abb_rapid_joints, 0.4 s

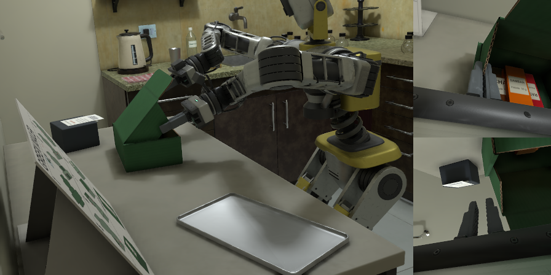R joints 115 60 -110 137 -147 66 84, 486 -175 151, 91 12 -40, -15 99 -5, 14. L joints 106 28 -113 123 -156 85 110, 520 75 103, 94 1 -34, 1 -100 0, 2. Torso joints 302. Base. Camera 732 1276 447, -25 -92 -30, -96 28 -7
T_ROB_R: MoveAbsJ [115.4,59.9,-110.1,137.4,-147.2,66.0,84.4], vmax, fine, tool0;
T_ROB_R: g_MoveTo 14.1;
T_ROB_L: MoveAbsJ [106.0,27.7,-112.7,123.1,-156.0,85.5,110.1], vmax, fine, tool0;
T_ROB_L: g_MoveTo 2.1;
Set_torso [301.6];
Set_base [0.0,0.0,0.0];

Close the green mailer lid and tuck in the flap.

T_ROB_R: MoveAbsJ [130.5,65.3,-109.4,121.2,-98.2,46.4,28.3], vmax, fine, tool0;
T_ROB_L: MoveAbsJ [106.0,27.6,-112.8,123.2,-156.4,85.6,110.3], vmax, fine, tool0;
T_ROB_L: g_MoveTo 0.0;
Set_base [0.0,0.1,0.0];
